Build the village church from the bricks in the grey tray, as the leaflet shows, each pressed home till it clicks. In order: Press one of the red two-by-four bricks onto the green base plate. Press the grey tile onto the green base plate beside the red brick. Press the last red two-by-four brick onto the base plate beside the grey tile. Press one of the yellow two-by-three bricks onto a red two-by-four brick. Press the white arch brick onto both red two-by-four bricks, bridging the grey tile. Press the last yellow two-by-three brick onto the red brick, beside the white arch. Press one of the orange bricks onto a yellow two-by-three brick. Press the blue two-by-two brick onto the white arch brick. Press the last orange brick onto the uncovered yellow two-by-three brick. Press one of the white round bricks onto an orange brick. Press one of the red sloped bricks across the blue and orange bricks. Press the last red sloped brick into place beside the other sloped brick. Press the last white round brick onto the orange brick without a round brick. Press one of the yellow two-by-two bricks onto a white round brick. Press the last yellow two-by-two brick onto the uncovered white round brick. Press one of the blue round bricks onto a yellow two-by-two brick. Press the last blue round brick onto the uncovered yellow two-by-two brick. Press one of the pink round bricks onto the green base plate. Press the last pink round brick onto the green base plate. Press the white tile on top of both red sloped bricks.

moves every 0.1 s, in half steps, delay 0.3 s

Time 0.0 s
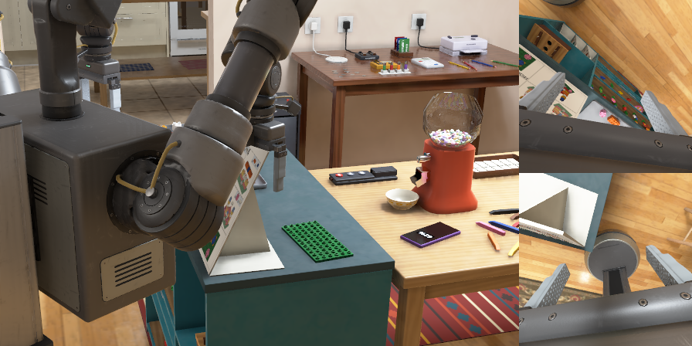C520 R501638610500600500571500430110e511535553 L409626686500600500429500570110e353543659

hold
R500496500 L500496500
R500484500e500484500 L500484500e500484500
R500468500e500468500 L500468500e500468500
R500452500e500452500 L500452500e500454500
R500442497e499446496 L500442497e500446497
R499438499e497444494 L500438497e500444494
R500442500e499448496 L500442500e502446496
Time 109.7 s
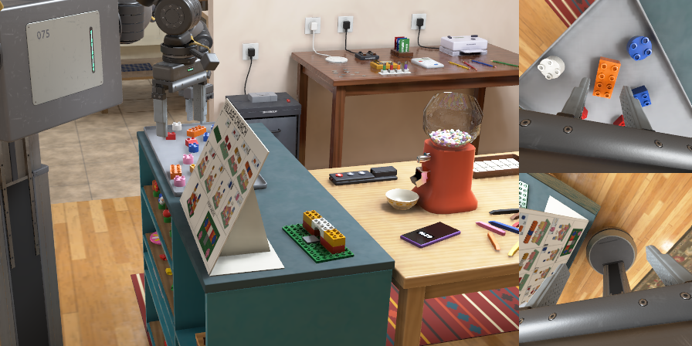C520 R464608604500600500449500414110e412505580 L452684858500600500582500442044e426578811

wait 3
L499512499
L499524499
L501534499
L503536500e507538496
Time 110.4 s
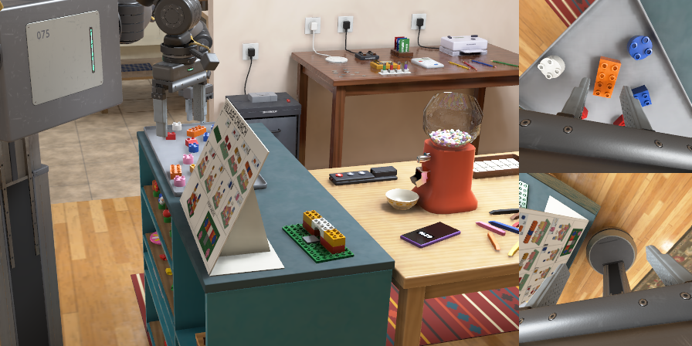C520 R464608604500600500449500414110e412505580 L452684858500600500582500442044e426578811

L503534500e504544496
L500526500
L497514500
hold
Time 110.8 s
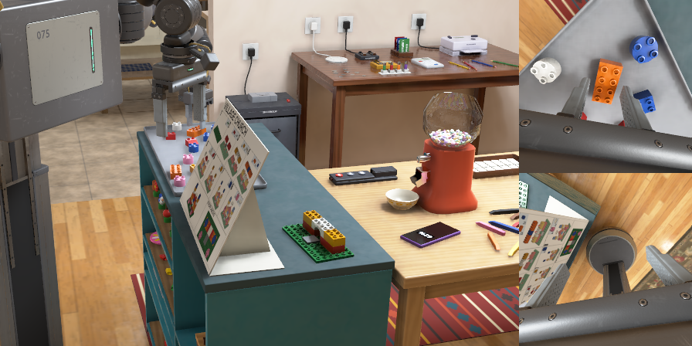C520 R464608604500600500449500414110e412505580 L452690858500600500582500442044e427585811

hold
L500500500500500500460
L500500500500500500460
L501500499500500500460
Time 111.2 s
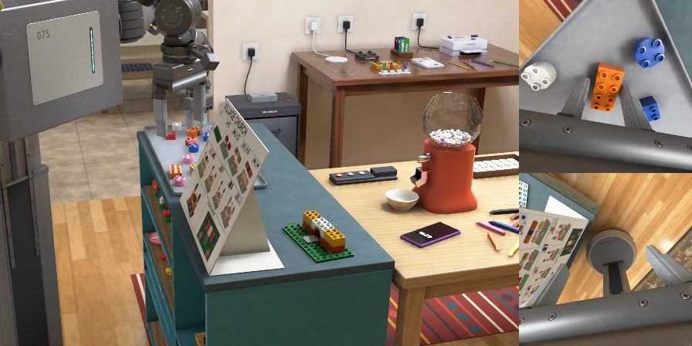C520 R464608604500600500449500414110e412505580 L452693858500600500582500442044e427587811

L501500499500500500469
hold
hold
hold
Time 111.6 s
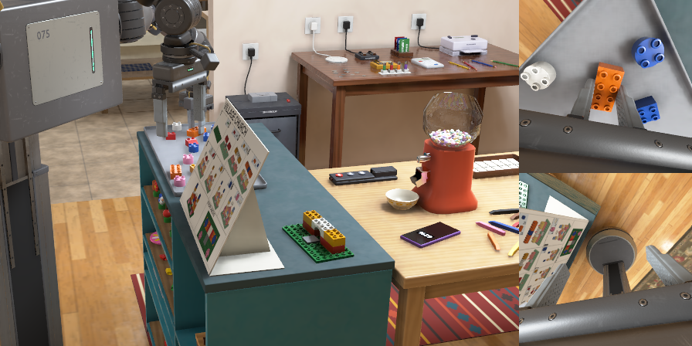C520 R464608604500600500449500414110e412505580 L452693858500600500582500442030e427587811

hold
L500480500
L499460499
L502448493
L506452480499498499500
L517462459499494499500
L526470440500490500500
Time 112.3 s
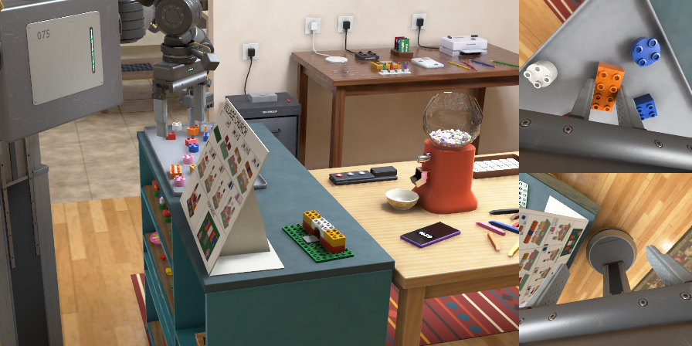C520 R465608604500600500449500414110e412505580 L452689858500600500582500442030e426582811

L539476416500488500500
L547480398500486500500e469482502
L551486386500484500500e477496499
L553490381500484500500e490504501
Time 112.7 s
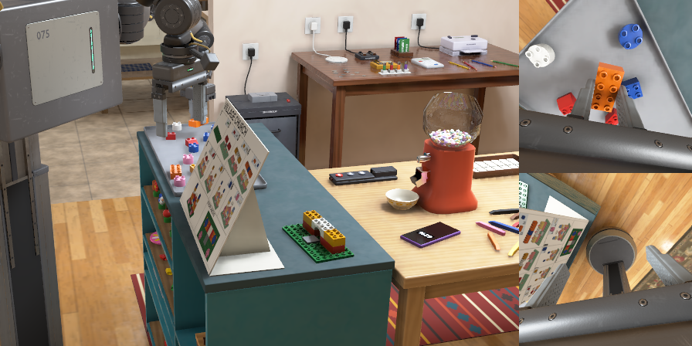C520 R464608604500600500449500414110e412505580 L456682850500600500584500446030e420575812

L554494380497484500500e506508500
L554494380497484500500e518510502
L554494380499484501500e534514501
L553494381500484500500e541516500
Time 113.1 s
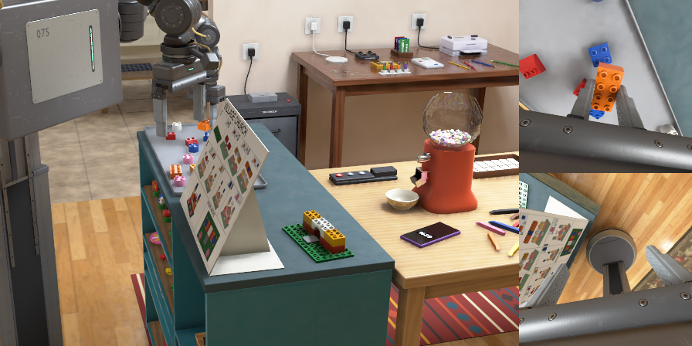C520 R464608604500600500449500414110e412505580 L465679829500600501589500454030e417575812

L553496381500484500500
L552494383500484500500
L556494381499484501500
L556494381497484500500e587514487
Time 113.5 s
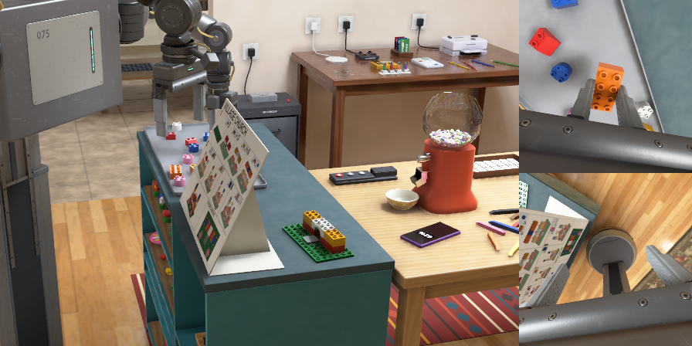C520 R464608604500600500449500414110e412505580 L475678806500600501593500464030e424577812

L554494380497484500500e597514480
L553494381500484500500e603512475
L552494383500484500500
L553494381500482500500
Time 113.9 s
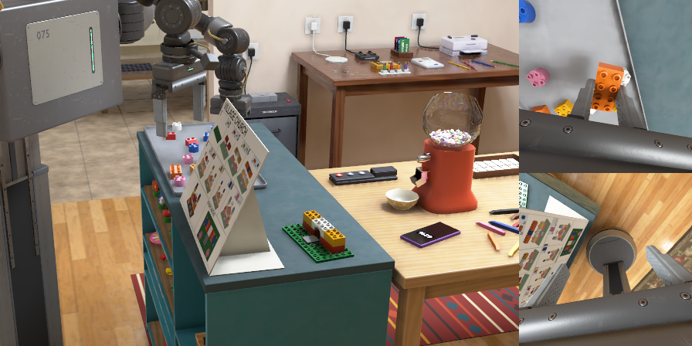C520 R464608604500600500449500414110e412505580 L485677784500600500597500474030e440579809

L553494381500482500500
L554494380500484500500
L553492381500484500500
L553492381499484501500
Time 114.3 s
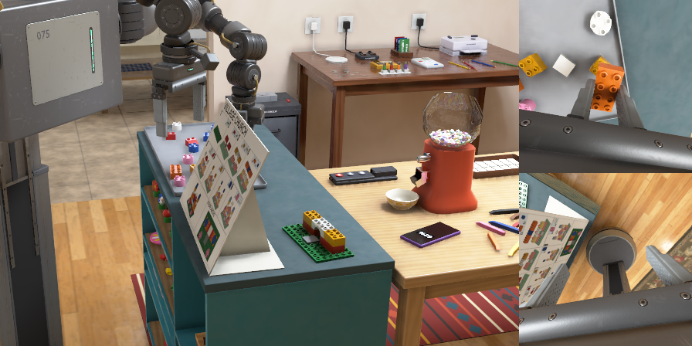C520 R464608604500600500449500414110e412505580 L495676762501600501599500485030e462579801

L553494381499484501500
L554494383500484500500e603490403
L553494381499484499500e594486398
L553492381499484499500e585490392
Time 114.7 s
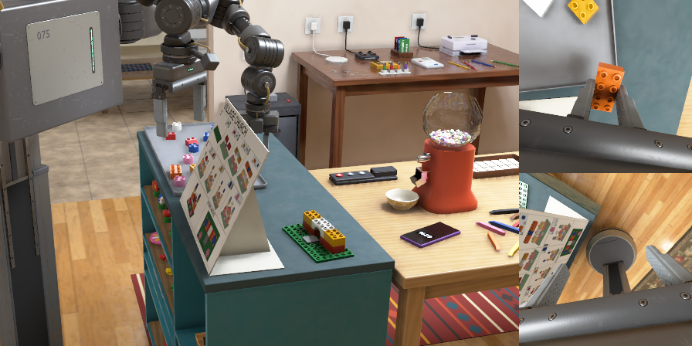C520 R464608604500600500449500414110e412505580 L505675740500600501600500495030e484579786

L553492381500484500500e574496392
L553492381500484500500e568498386
L554494383500482500500
L554494383499484499500
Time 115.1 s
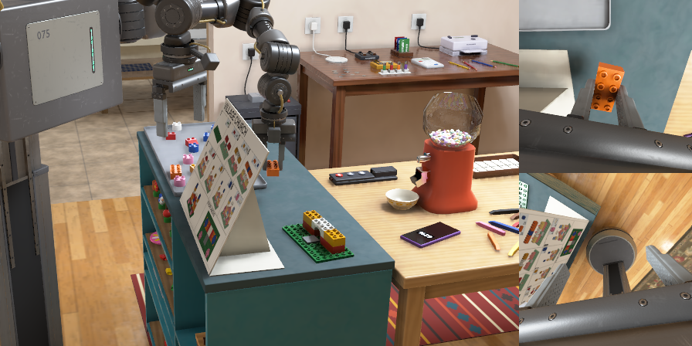C520 R465608604500600500449500414110e412505580 L515674718500600500600500505030e500577767

L553494381499484499500
L554492380500484497500
L552494383501484499500
L552494383500484500500e524498373
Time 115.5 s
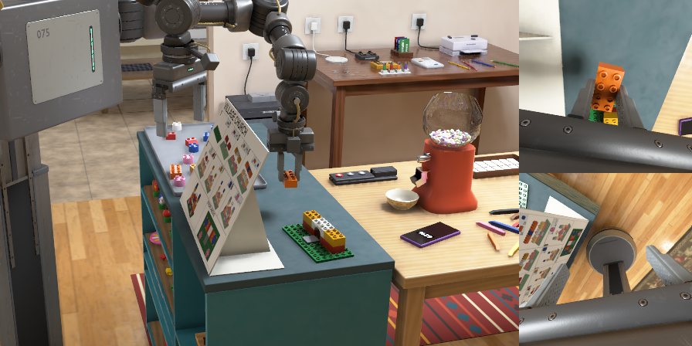C520 R465608604500600500449500414110e412505580 L525673696500600500599500516030e510577745

L550496390500484500500
L547496398499486499500
L539500411499488499500
L535504423499490499500
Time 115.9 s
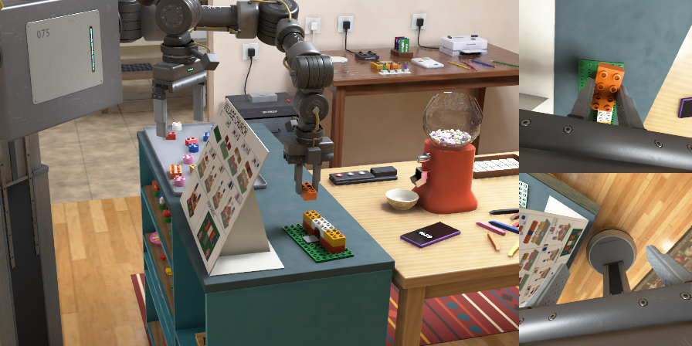C520 R464608604500600500449500414110e412505580 L534672674499600501596500526030e514577722

L529508437500490500500
L523510448501492499500
L517512462
L511514473500498497500
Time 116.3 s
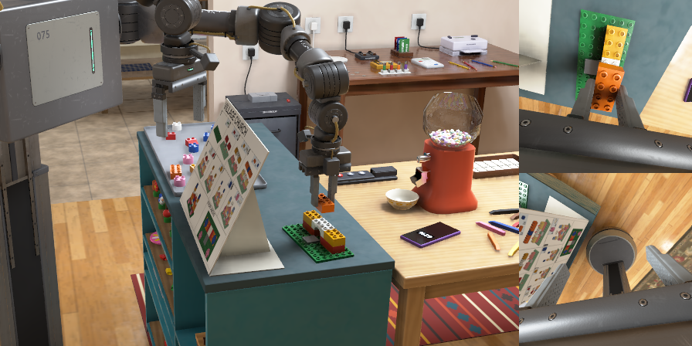C520 R464608604500600500449500414110e412505580 L542672658500600500594500534030e513580704

L506518486499498499500
L504522493
L503526497
L501524499
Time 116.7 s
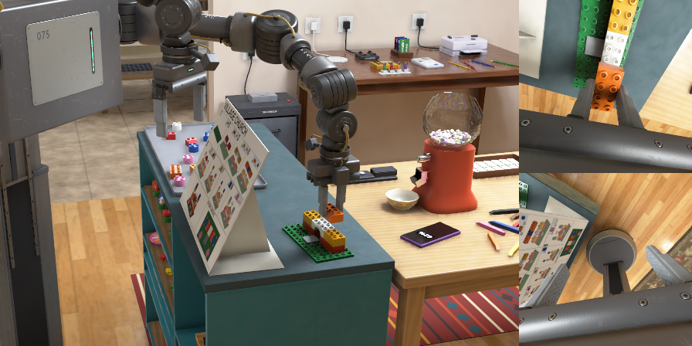C520 R464608603500600500449500414110e412505580 L545674651500600501593500537030e512582696

L500516500
L500506500
hold
hold
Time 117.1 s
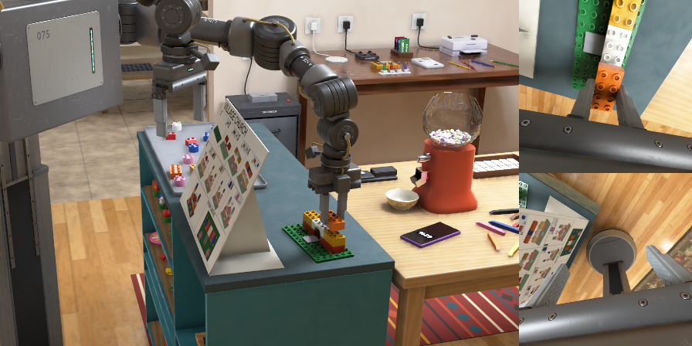C520 R464608604500600500449500414110e412505580 L545679650500600501593500537030e511585694

hold
hold
L501498501
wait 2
L500500500
hold
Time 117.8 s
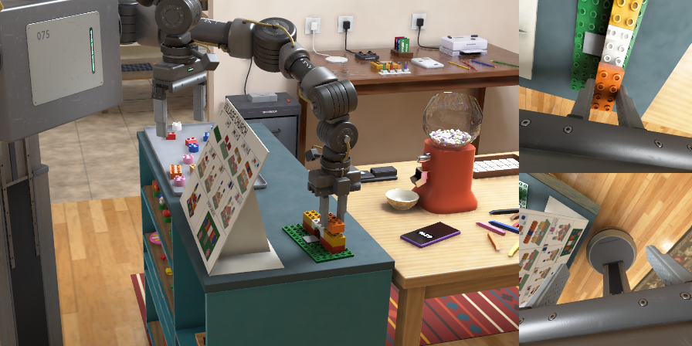C520 R464608604500600500449500414110e412505580 L545679650500600500593500537030e511585694

hold
L501504499
L503510497
L504512496
L502510496
L502506496
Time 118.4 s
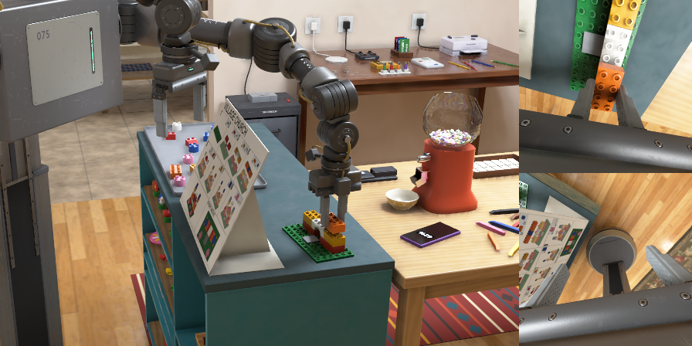C520 R464608604500600500449500414110e412505580 L546680650500600500593500537030e511586694

L500506497
L499512499
L499518501
L499526501
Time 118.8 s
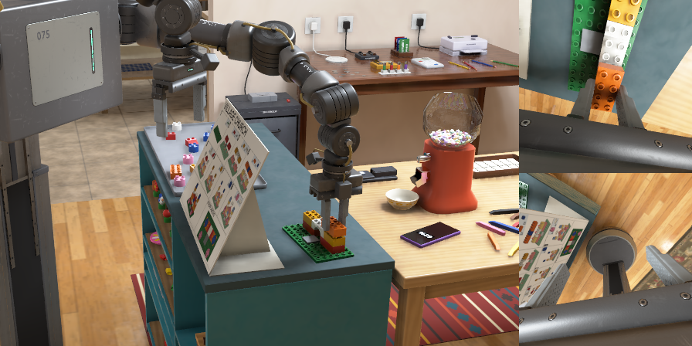C520 R464608604500600500449500414110e412505580 L546681649500600500593500537030e510587692

L499532501
L499534501
hold
hold
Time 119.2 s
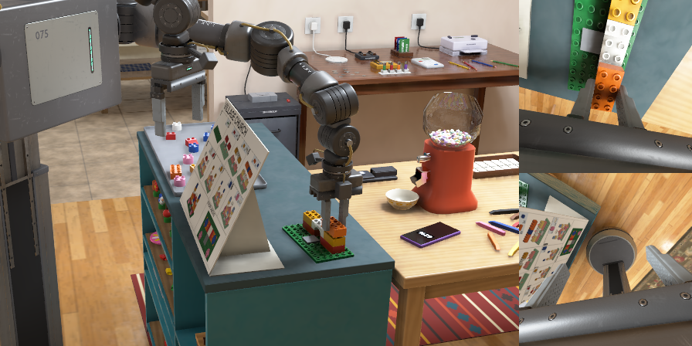C520 R464608604500600500449500414110e412505580 L546681649501600500593499537030e510588691

L499516501
L499500501
L497496503
hold
L497500500
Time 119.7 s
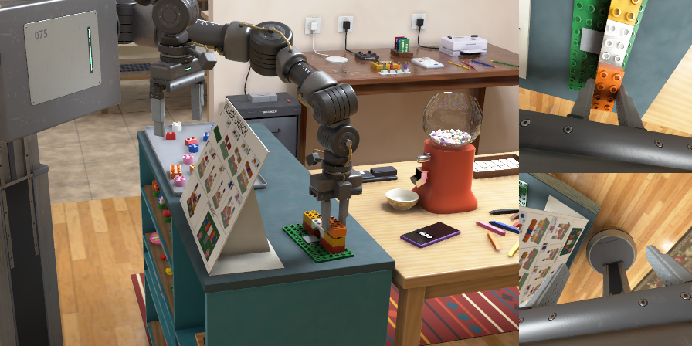C520 R464608604500600500449500414110e412506580 L546681649501600500593499537030e510587692

L499504499
L500512497
L501518501
L501524501
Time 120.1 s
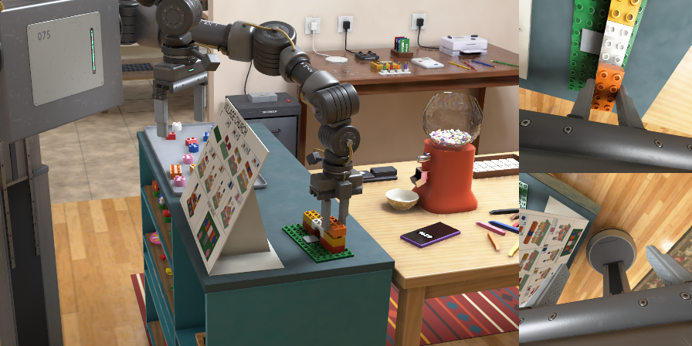C520 R464608604500600500449500414110e412505580 L546681649500600500593500537030e510587692

L500530500
L501530501
L501528501
hold
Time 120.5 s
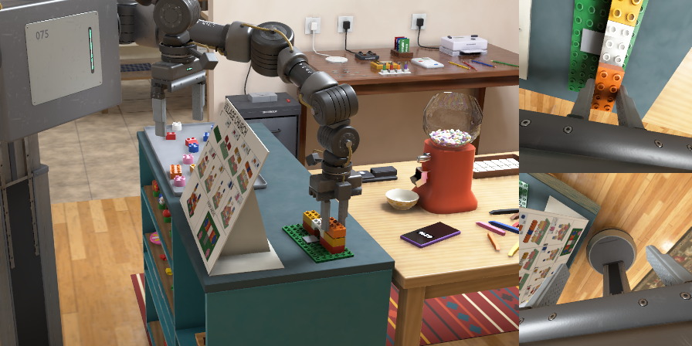C520 R464608604500600500449500414110e412505580 L546682649501600500593499537030e510588691

hold
L501512501
L501502501501500501514
L501500501
hold
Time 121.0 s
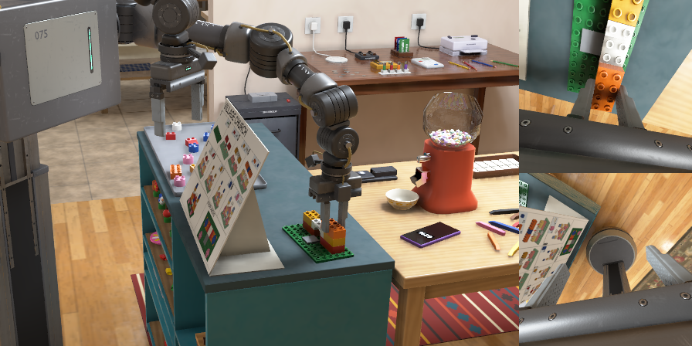C520 R464608604500600500449500414110e412505580 L546683649501600500593499537030e510589691

L497496500
L497492500
L497478500e503478506
L501464501
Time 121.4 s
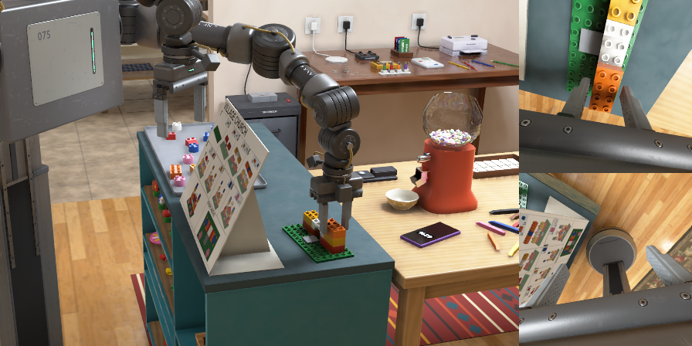C520 R465608604500600500449500414110e412505580 L546683649500600501593500537044e510588691

L497456508
L491460520
L480466540499502501500
L474474563499504501500
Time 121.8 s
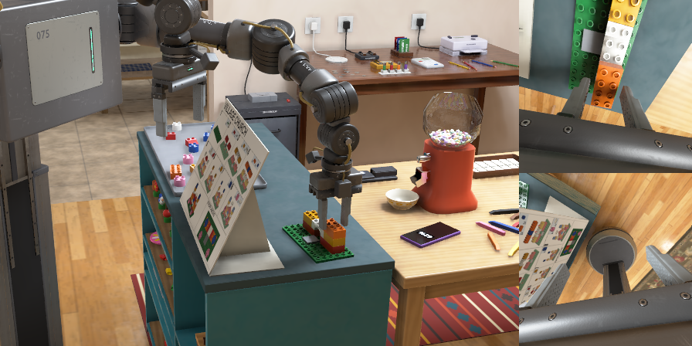C520 R465608604500600500449500414110e412505580 L546678649500600501593499537044e511584693

L463484589500506500500
L456492605500506500500
L450498616500506500500e502486630
L448500617499506501500
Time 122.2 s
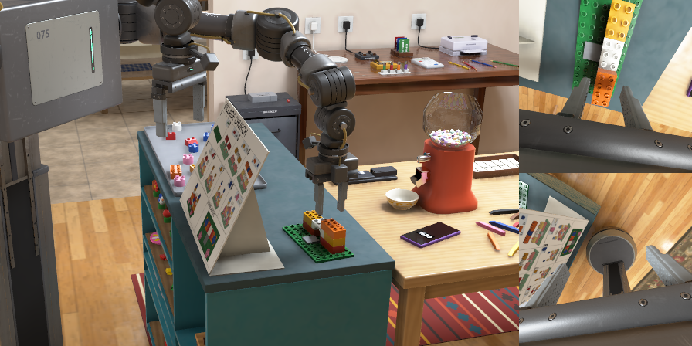C520 R464608603500600500449500414110e412505580 L542672658500600500593500536044e514579709

L447502616501506501500
L447506616501506501500
L447506616501506501500
L448506617499506501500
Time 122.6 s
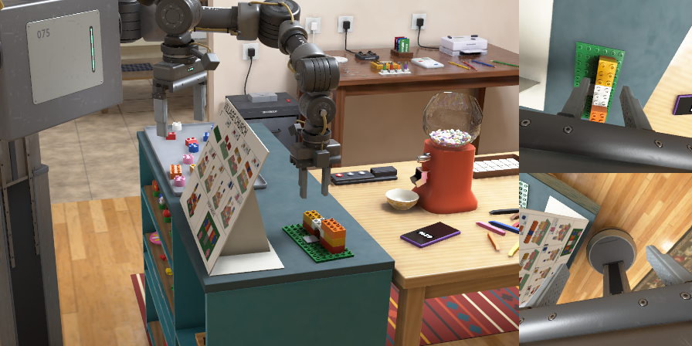C520 R465608604500600500449500414110e412505579 L534672679501600500595499532044e513577733

L450504619499506501500
L450504619500508500500
L448504617501508501500
L448504617501508501500
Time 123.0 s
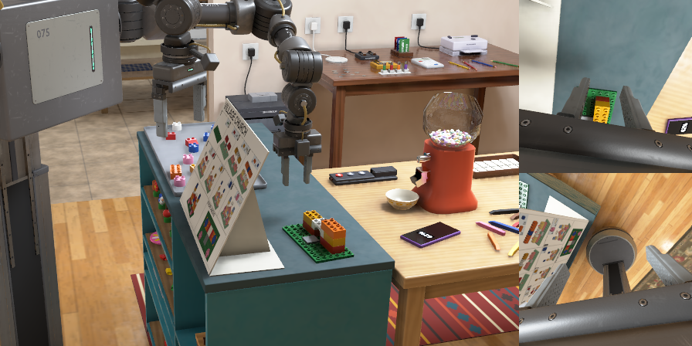C520 R465608604500600500449500414110e412505579 L524673701501600500596499528044e506578756

L448504617501506501500
L448506617500506500500
L446506617500506500500
L448506617500506500500
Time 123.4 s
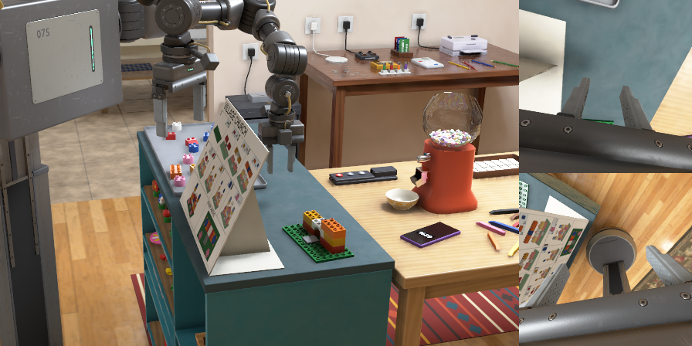C520 R464608604500600500449500414110e412505579 L515674723500600500597500523044e493578776

L448504617501506501500
L448504617501506501500e389502575
L449504614500506500500e385508567
L447504616500506500500
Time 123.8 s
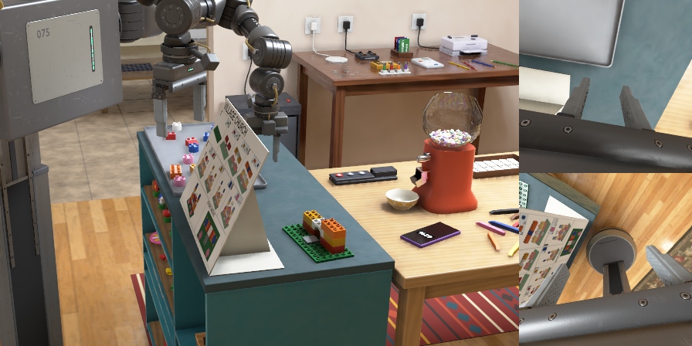C520 R464608604500600500449500414110e412505579 L505675745500600500598500520044e475578793

L448504617500506500500
L448506617500506500500
L448504617500506500500e396496532
L450504616501508499500e397498525
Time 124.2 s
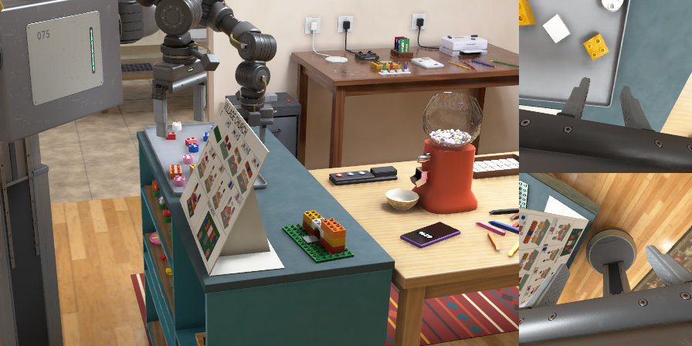C520 R464608604500600500449500414110e412505580 L496675766500600500599500516044e454579805

L448504617e410498519
L448504617500506500500e422494513
L448504617501506501500e433492508
L448504617500508500500
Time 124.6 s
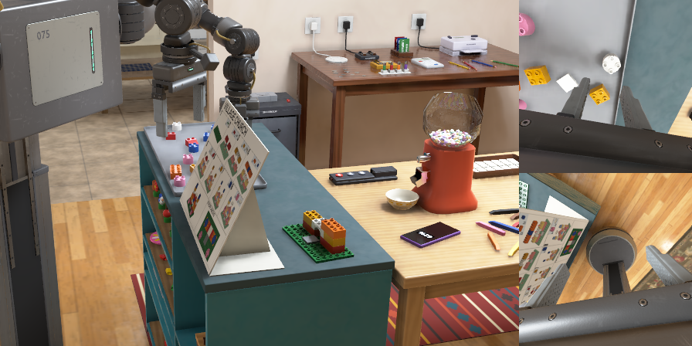C520 R464608604500600500449500414110e412505580 L487676788500600500599500511044e435579810

L450506616501506499500
L448506617501506499500
L450506613501506499500
L452508606501506501500
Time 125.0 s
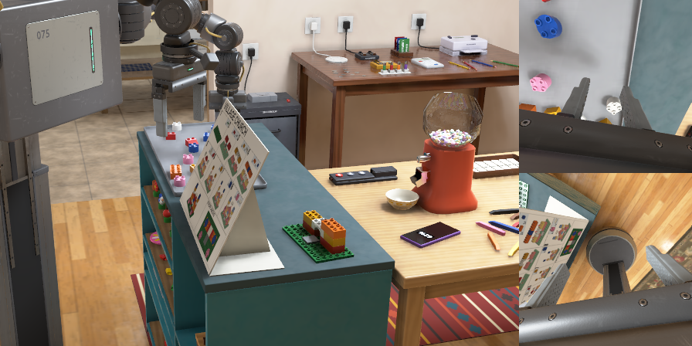C520 R464608604500600500449500414110e412505580 L477677810500600500600500507044e424577812

L459512594500506500500e497504503
L467514578e504508499
L474516560501504499500e501516501
L482516545e508510500
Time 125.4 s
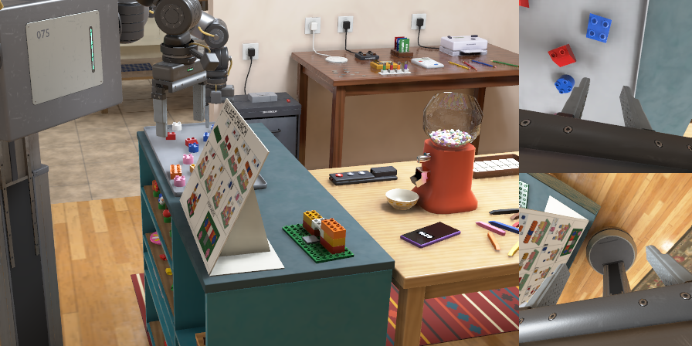C520 R464608604500600500449500414110e412505580 L468679831500600500600500503044e421575812

L489518527e508514500
L494518514
L497512506
hold
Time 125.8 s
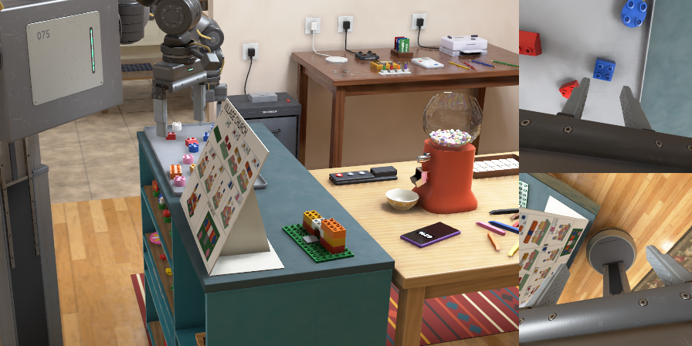C520 R464608604500600500449500414110e412505580 L464682842500600500600500501044e422577812

hold
L500500500
L500500500
L500506500
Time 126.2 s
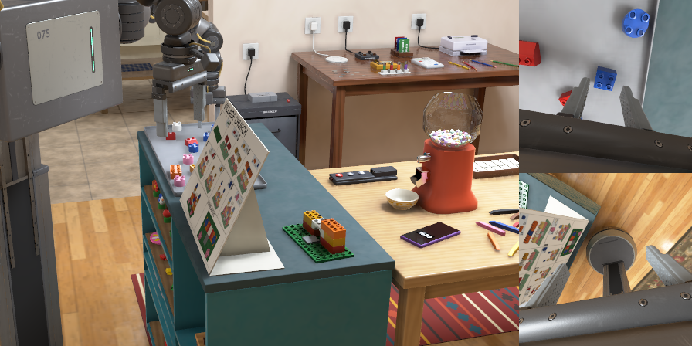C520 R464608604500600500449500414110e412505580 L463684843500600500600500501044e423579812

L500516497
L500528497
L501536499500498500500
L500536500
L500532500
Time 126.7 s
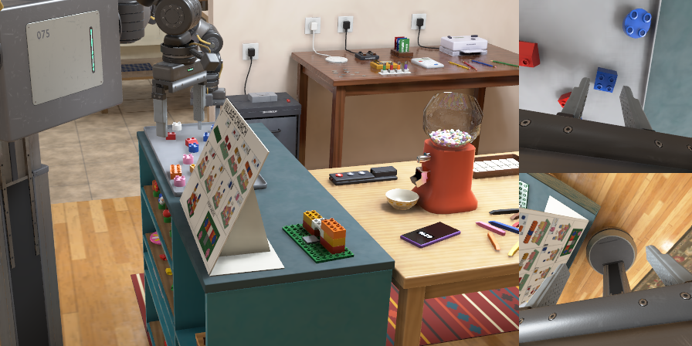C520 R464608604500600500449500414110e412505580 L463687843500600500600500501044e423580811

L500520500
hold
L499502499
L499500499
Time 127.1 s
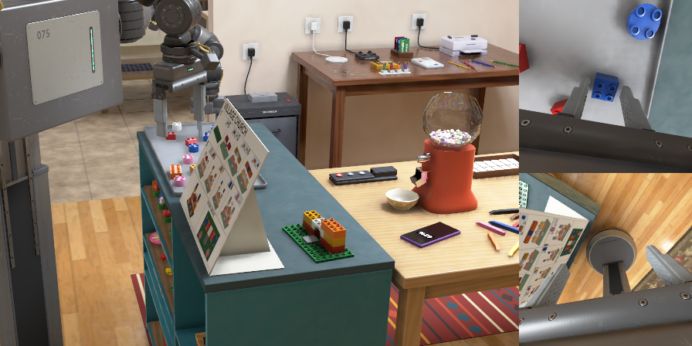C520 R464608604500600500449500414110e412505580 L463693843500600500600500502044e425585811

L499500499500500500460
L500500500500500500460
L500500500500500500460
L500500500500500500467
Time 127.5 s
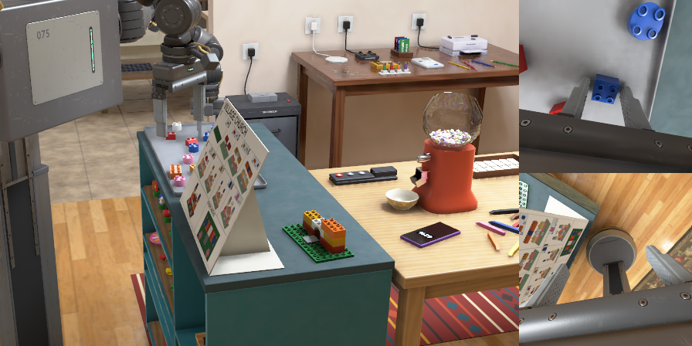C520 R464608604500600500449500414110e412505580 L463693843500600500600500502044e425585811

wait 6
L499500499
hold
hold
hold
L500480500
L499462499
